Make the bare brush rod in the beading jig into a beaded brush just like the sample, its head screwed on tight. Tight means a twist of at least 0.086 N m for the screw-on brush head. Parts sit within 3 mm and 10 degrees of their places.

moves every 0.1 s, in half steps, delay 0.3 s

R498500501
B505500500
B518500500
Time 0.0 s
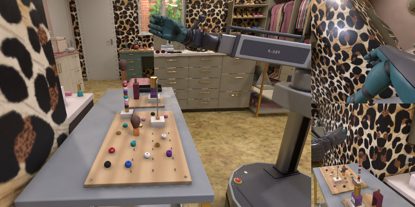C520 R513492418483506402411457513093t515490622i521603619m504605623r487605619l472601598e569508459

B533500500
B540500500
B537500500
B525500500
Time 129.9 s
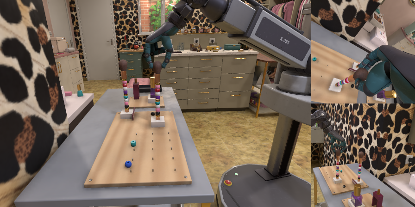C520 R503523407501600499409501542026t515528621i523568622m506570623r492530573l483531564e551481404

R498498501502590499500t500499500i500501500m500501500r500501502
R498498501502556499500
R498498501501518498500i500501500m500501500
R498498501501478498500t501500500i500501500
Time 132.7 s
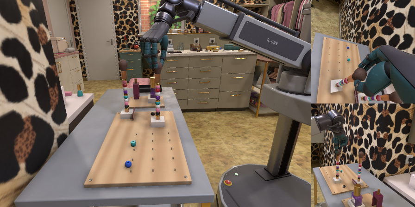C520 R503522407500600500439500421029t515525622i524569623m507569624r492532578l482532570e541481432

R498498501501614502500t502519494i499490498m500489497r500499496l502500496
R498498499501616502500r500499496l501500496
R498498499502616501500r500499496l501499496
R498498499502616501500t502518494m500490496r500499496l500499496
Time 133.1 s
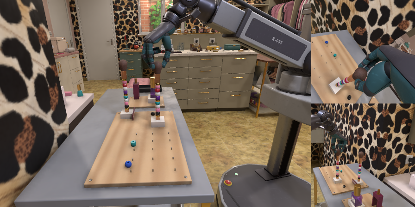C520 R503523407501600499402501482026t515527621i524568623m506567623r492531574l483531566e552481418

R498498501502616501500t502517495i499492499m500491497r500499496l501500496
R498498501502616499500t502514496i499493499m500493497l500500498
R498498501502606499500t501506498i499497499m500497499r499500500l500500501
R498498499502590499500t499500500i500500499m499500500r500501502l500500502
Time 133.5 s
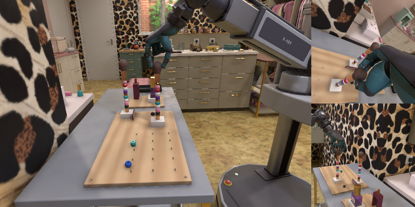C520 R503523407500600499420501560026t515526622i524568623m506567623r492529570l483530560e548481399

R498498501502554499500t500499500i500501500
R496498501501518498500m500501500
R499498502501478498500t501500500i500501500l500500501
R499500502500446500500t500498500i500502500m500502500
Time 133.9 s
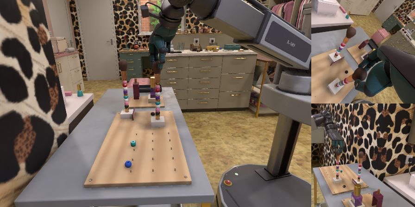C520 R503523407499600500477500597029t514525622i524569623m506568623r492530570l483530560e535480389

R501500502500418500500t500496500i500504500m500504500
R499500502500398500500
R499500502500386500500t500499500m500504500r499500503l500500504
R499500502498384501500r499500505l500500505
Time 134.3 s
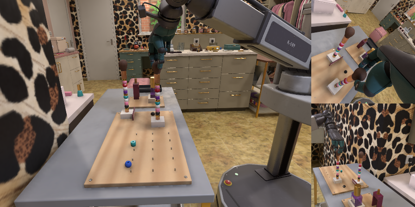C520 R503522407500600500456500590032t515523622i524571623m506570623r492530570l483530561e542480393

R499500502498386501500m500501499l499502507
R499498502499384502500r500501503l499502504
R499498502499384502500r500501502l500502504
R499500502498386501500r500501502
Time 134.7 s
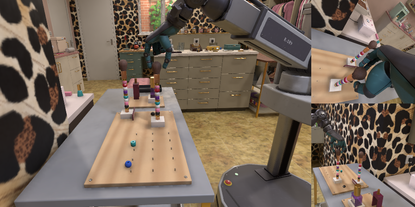C520 R503523407501600500405501531038t514521622i524574623m506575623r491530574l483530565e552481410

R497500503498388499500
R497498503496392499500t501501500i500499500l500500502
R497498503496424501500t501504500i500495500m500496500
R496500501498464501500t500505500i500495500
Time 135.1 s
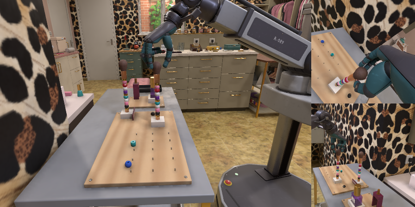C520 R503523407500600502413501451038t514521622i524574623m506574623r491531578l482532569e546481427

Ri500495500m500496500
R498500501499504498500t500504500m500496500
R499500502499538498500t501505498i499497499m500498499r500500499l501500500
R500502500499578498500t501513496i499494498m500495498r500499496l501500497
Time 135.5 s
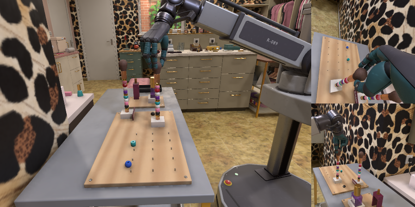C520 R503522407499600501442500418031t515525622i524569623m506571623r491532579l482532570e539481432

R500502500500604500500t502519493i498490498m500492497l501499496
R500500500501612502500t502518494r500499496l502499496
R498498501501616502500r500499496l502499496
R498498499501616502500i499490498m500491498r500499496l501500496
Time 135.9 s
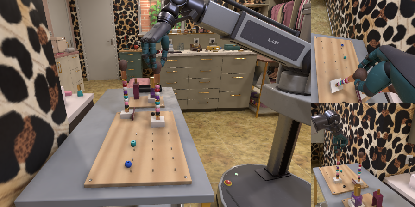C520 R503523407501600500417501444027t515527621i524568622m506570622r491531577l482532568e548481426

R498498499502616501500r500499496l501499496
R498498499502616501500r500499496l501499496
R498498501502616501500r500499496
R498498501502616499500t502515495i499492498m499493497
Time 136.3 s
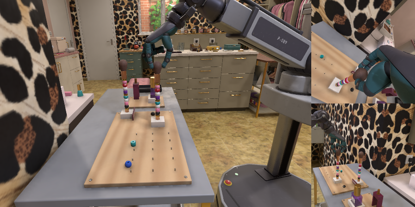C520 R503523407501600499403501522026t515527621i524567623m506569622r492530572l484531563e552481408

R498498501502606499500t501506498i499497499m500497499r500500499l500500501
R496498501502590499500t500499500i500501500m500501500r500501502
R498498501502556499500
R498498501501518498500i500501500m500501500
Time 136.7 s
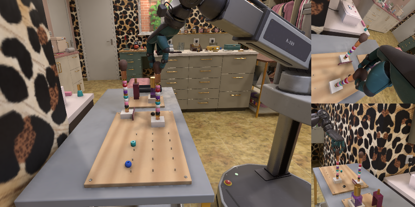C520 R503523407500600499450501587027t515527621i524567623m506569622r492529569l484530559e540480392

R499500502501478498500t501500500i500501500m500501500
R499500502500446500500t500498500i500502500m500502500
R499500502500416500500t500497500i500503500m500503500
R499500502500396500500
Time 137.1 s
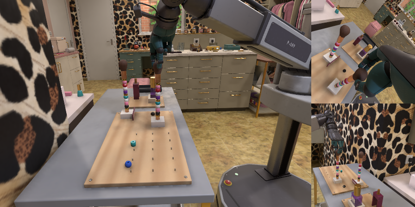C520 R503522407500600500478500598030t514525621i524569623m506571623r492530571l484530561e536480390

R499500502500386500500i500503500m500501500r500500503l499501504
R501498502498384501500t500499500r500501503l499501505
R499500502498386501500r499501503
R499500502499388502500i499500500r499501503l500501503
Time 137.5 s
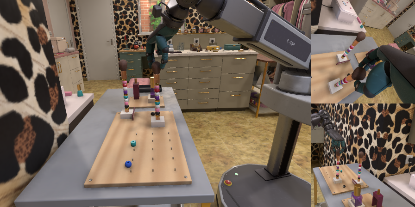C520 R503523407501600500425500566036t515523621i524572623m506574623r492530571l484530561e549481401

R497498503499422502500r500501503l500501503
R497498503497464503500t501499501
R498500501l500501502
Rr500500501l500501503
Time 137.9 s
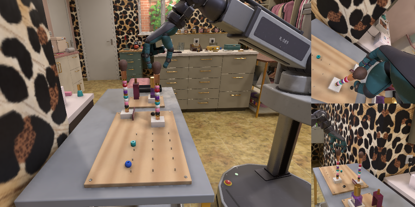C520 R503522407500600501400501493037t514522621i524574623m506574623r491531576l483531566e552481418

R498500501500498500500
R498500501500464500500
R498502501499420498500
R497500503499396498500
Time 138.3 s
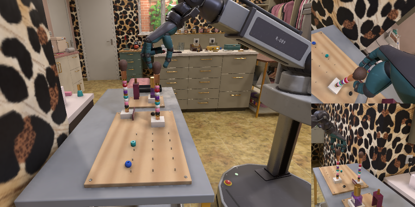C520 R503522407500600500401500485038t515521622i523574623m506574623r492531578l482532569e553482419

R497498503500394500500t500502500m500499500
R498498501498424501500t500505500i500496500m500496500
R498502501498464499500t500506500m500495500
Rt500505500i500495500m500495500
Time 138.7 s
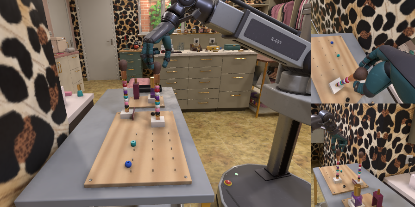C520 R503522407500600501424500435038t515521622i523574623m506574623r492531578l482532570e543481430

R498500501499504498500t500502499i500499500m500499500
R498500501500538500500t500509497i500497499m500496498r500499497l500500499
R498500501500578500500t501517494i499493498m500493497r500499496l501499496
R500500500500602500500t502519494i499491499m500491497r500499496
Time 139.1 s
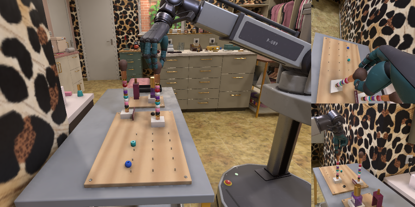C520 R503522407500600500442500419030t516525623i523570623m506570623r492531578l482532570e539481433

R500500500500612500500i499491499m500490497r500499496l501499496
R500498500501616502500r500499496l501499496
R498498501502616501500i499491498r500499496l501500496
R498498501502616501500m499490497r500499496l501500496
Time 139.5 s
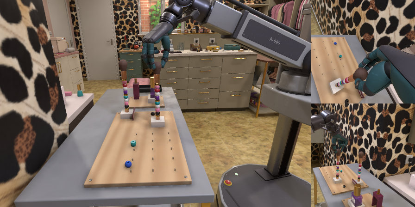C520 R503523407501600499408501462027t515528621i524569623m506570622r492530575l483531566e551481422

R498498499502616501500r500499496l501500497
R498498499502616501500r500499496l500500497
R498498501502616499500t502515495i499493498m500492497l500500498
R498498501502606499500t501506498i500497499m500497499r500500499l500500501
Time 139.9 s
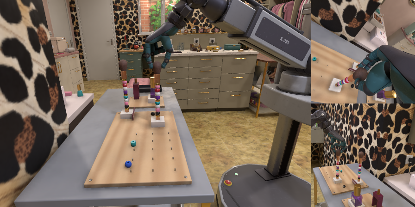C520 R503523407500600499409501542026t515528622i524568623m506569622r492529570l484531561e551481404

R498498501502590499500t500499500i500501500m500501500r500501502
R498498501502556499500
R498498501501518498500i500501500m500501500
R499498502501478498500t500499500i500501500
